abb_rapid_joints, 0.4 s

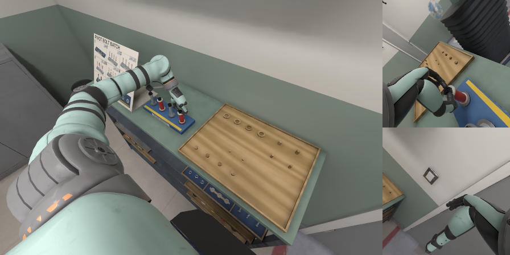R joints 103 99 -51 106 140 -117 75, 405 -351 507, 0 0 -100, 100 0 0, 81, tips 13 -10 103, 18 89 104, 3 90 105. L joints 31 72 -27 76 145 -103 -61, 428 427 88, 0 0 -100, 5 100 0, 9, tips 17 -24 90, 15 -53 92, 6 -38 52. Torso joints 280. Base. Head 40 47. Camera 98 52 583, 45 44 -77, 64 -76 -6
T_ROB_R: MoveAbsJ [103.5,99.1,-51.2,105.6,139.6,-116.8,74.6], vmax, fine, tool0;
T_ROB_R: g_MoveTo 80.6;
T_ROB_R: Set_thumb [12.6,-10.4,103.3];
T_ROB_R: Set_index [17.8,89.0,104.3];
T_ROB_R: Set_middle [3.4,89.6,105.3];
T_ROB_L: MoveAbsJ [30.7,71.5,-26.6,75.7,144.8,-103.4,-60.9], vmax, fine, tool0;
T_ROB_L: g_MoveTo 8.7;
T_ROB_L: Set_thumb [16.8,-24.3,90.4];
T_ROB_L: Set_index [14.9,-52.9,91.7];
T_ROB_L: Set_middle [5.7,-38.3,52.4];
Set_torso [279.8];
Set_base [0.0,0.0,0.0];
Set_head [40.2,46.9];

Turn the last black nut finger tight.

T_ROB_L: MoveAbsJ [30.7,71.5,-26.7,75.7,144.8,-103.5,-60.9], vmax, fine, tool0;
T_ROB_L: g_MoveTo 13.7;
T_ROB_L: Set_thumb [15.7,-21.3,90.6];
T_ROB_L: Set_index [14.9,-56.9,91.7];
T_ROB_L: Set_middle [5.7,-37.3,56.4];
Set_base [0.1,-0.2,0.0];
